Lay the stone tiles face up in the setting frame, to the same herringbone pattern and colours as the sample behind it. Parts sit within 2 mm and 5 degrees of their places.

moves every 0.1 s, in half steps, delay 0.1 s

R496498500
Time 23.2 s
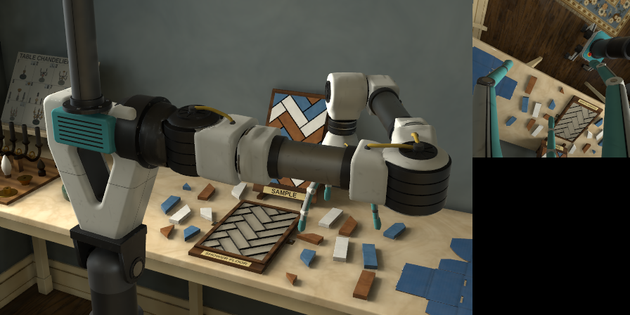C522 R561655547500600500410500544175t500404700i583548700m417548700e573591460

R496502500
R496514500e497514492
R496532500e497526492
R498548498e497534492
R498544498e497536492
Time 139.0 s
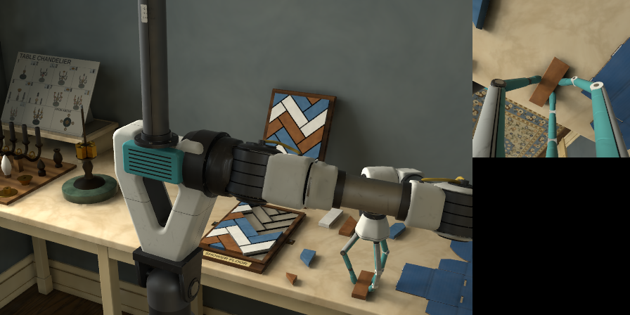C522 R590721578499600500593501463035t500470698i515514698m484514698e607623495

R483442515500496500500
R459438545500488502500e509492541
R430444577498480504500i495489497m505490497e514504585
R410464602498474506500
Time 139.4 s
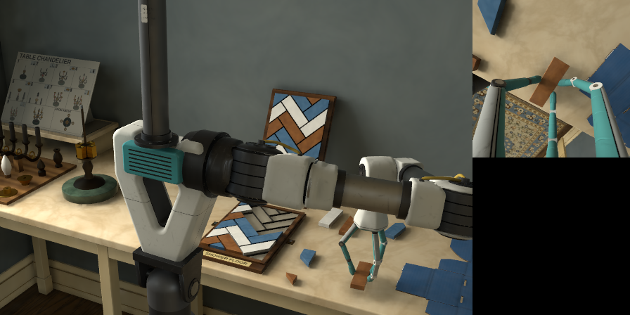C522 R588714581499600500594501465035t500470699i515514698m484514697e607622496

R400480611497472508500
R398490613497470508500i496489497m504490498
R398494613499470508500
R397496615499470508500
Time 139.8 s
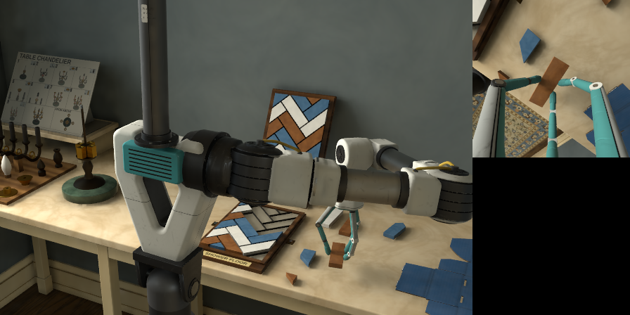C522 R573710598495600498598504480034t500470699i515514698m484514697e609626518

R396498613501470508500e470518638
R396496613501470508500
R396496613501470508500i496488497m503489498
R398496613501470508500
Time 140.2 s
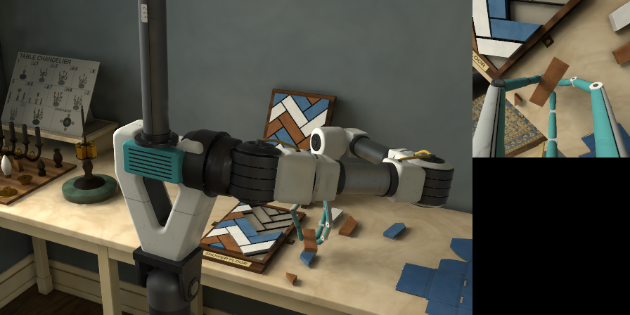C522 R558710615492600496600508495035t500470699i515513697m484513697e604630543

R398498613501470508500
R398498613503470508500
R398498613503470508500
R398502613503470508500i497488498
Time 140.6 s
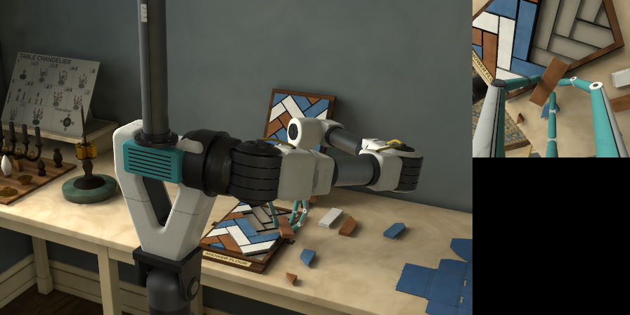C522 R539710637487599494598514515035t500469699i515513697m484513697e594632565

R400508609503472508500
R417512590504476506500
R439510564504484504500
R465506536504490502500i492492496m506493497
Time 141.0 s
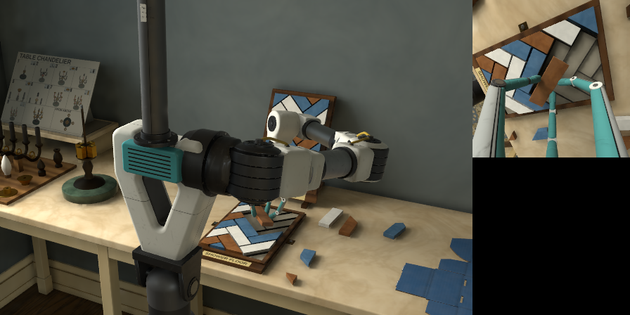C522 R523711655483598493593518531035t500469699i516513698m484513697e579635583

hold
hold
Ri495491498
hold
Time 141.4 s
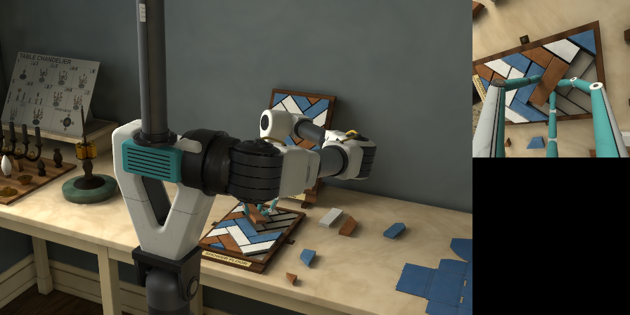C522 R519713660483598493592519535034t500470699i514514697m485513697e575636587

hold
hold
Ri495490497m505491498
hold
hold
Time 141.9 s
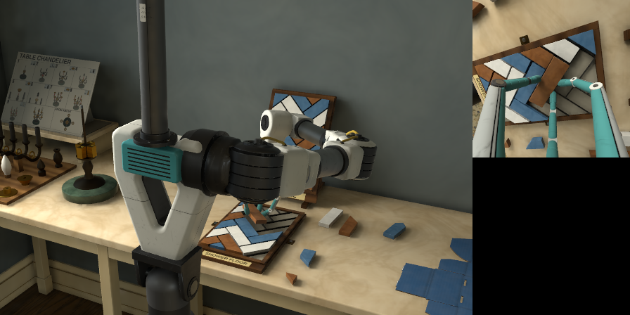C522 R519713660483598494592519535034t500470699i514514697m485514697e575636587

R496508498
R496518498502502500500
R496524498
R496522498
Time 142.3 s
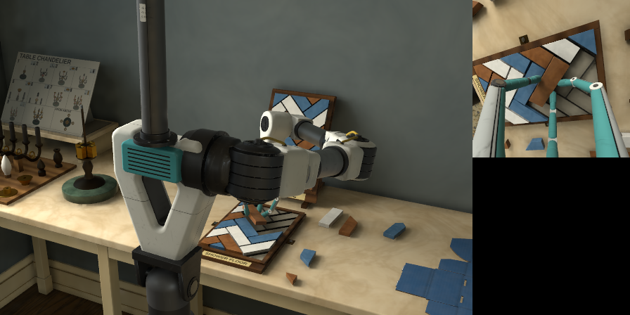C522 R519714660483598494592518535034t500470699i514514697m485514697e575636587

hold
hold
R498500500i496489497m504490497
hold
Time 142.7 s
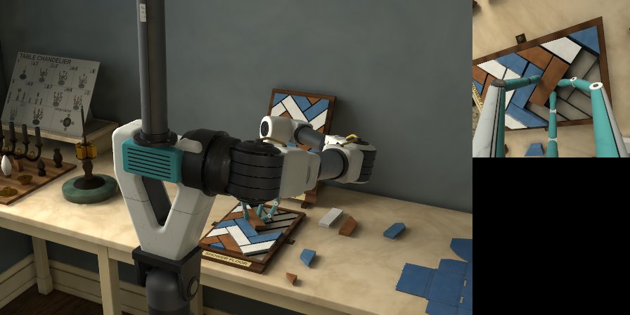C522 R519717660482598494592518535034t500470699i514514697m485514697e575638586

hold
Ri494492498m505492498
Rt500508499i497496499m503496499
R498496500t500499500i500499500m500499500
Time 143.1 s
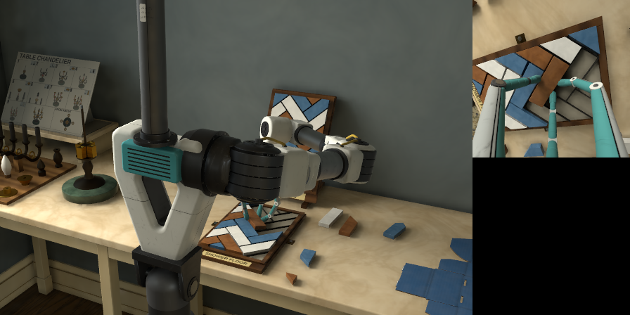C522 R519717660482598494592518535034t500470699i514513697m485513697e575638586

Ri501500500m499500500
Rt500499500i502500500m498500500
Rt500499500i503501500m498501500
R496496498t500494500i511504501m490504501
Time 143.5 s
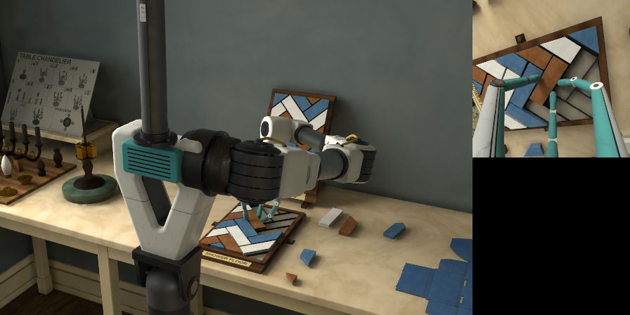C522 R519717660482598494592518535036t500468699i515514697m484514697e575638586

R496490498t500488500i517507502m484506502
R498482498t500489501i517506502m483506502
R502472498t500495500m489504501
R510464499500504500500i505501500
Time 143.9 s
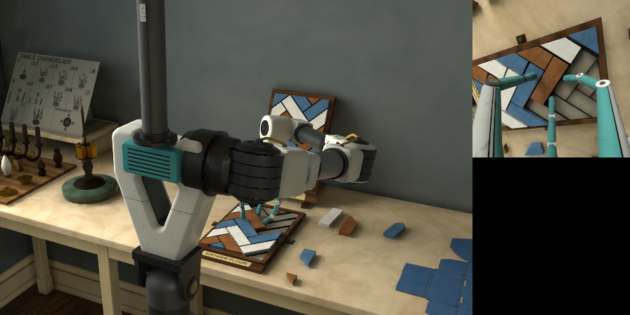C522 R519716660482598494592518535066t500456699i532520699m468520699e575637586

R538466497498514496500t500501500m498501500
R583476494497528492500
R621488491497540490500m499500500
R643494488497546488500
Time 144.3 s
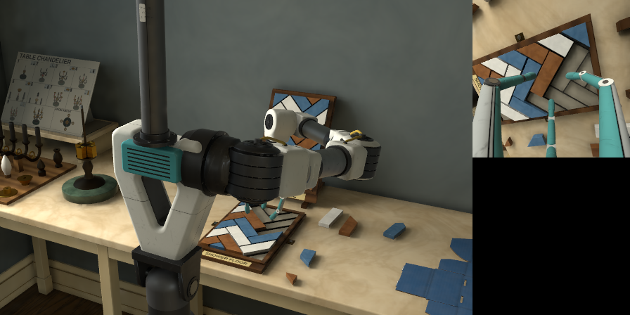C522 R525711660484599495594517528073t500456700i537521699m463522699e578635585

R651498487497550488500
R653498487497552486500
R655498489499552486500
R655498489499552486500
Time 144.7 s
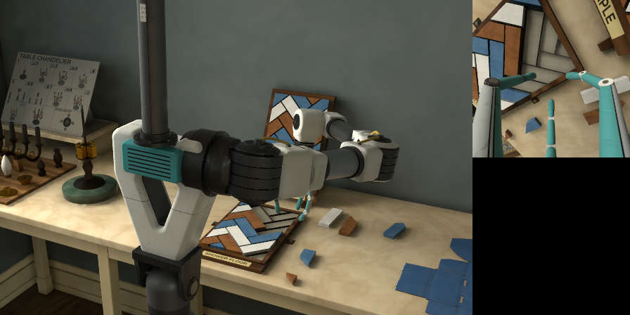C522 R550711658489599497599511501073t500456700i537521699m463522699e587632576

R655506489501552488500
R653520487501552488500
R637532488501546488500
R605536492501536490500
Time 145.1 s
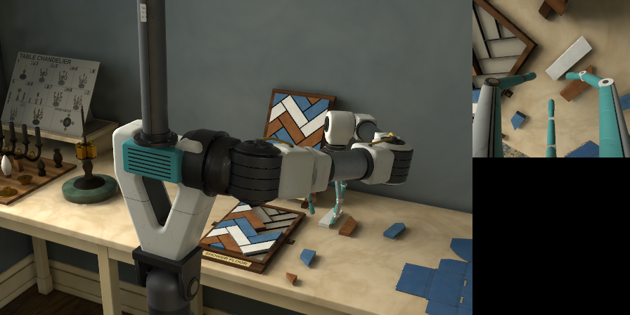C522 R577712656495600499596504471073t500456700i537521699m463522699e592630569

R567528495501524492500
R532516496
hold
hold
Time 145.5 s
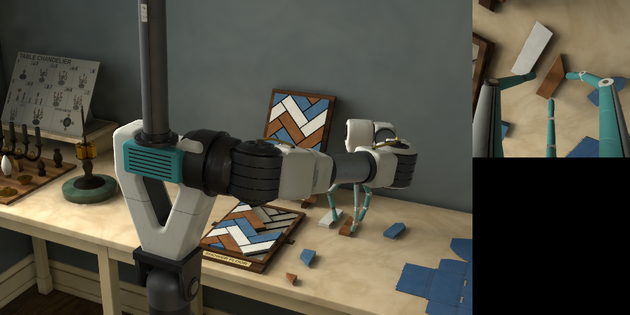C522 R591718655499600499589500455073t500456700i537521699m463522699e593632567

hold
hold
R496510498t500506500i495497500m505497500
R496522496t500511500i490494500m509494500
R496522494t500512500i490494500m510494500
